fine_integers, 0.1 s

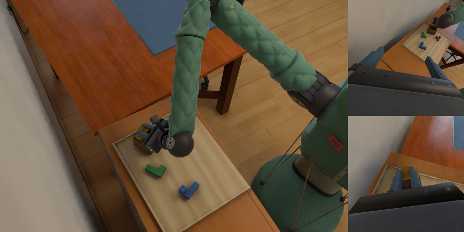R 652 -556 112, 8 -82 -56, -96 -21 17, 20. L 747 4 311, 26 -78 -57, -95 -30 -2, 110. Camera 979 -54 1216, -35 -37 -86, -72 69 0
65237,-55578,11250,18466,-13545,8110,2014,74682,436,31103,19252,-14274,10198,11000

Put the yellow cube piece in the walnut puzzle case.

65280,-55566,10945,18444,-13562,8091,42,74694,447,31095,19243,-14269,10213,11000
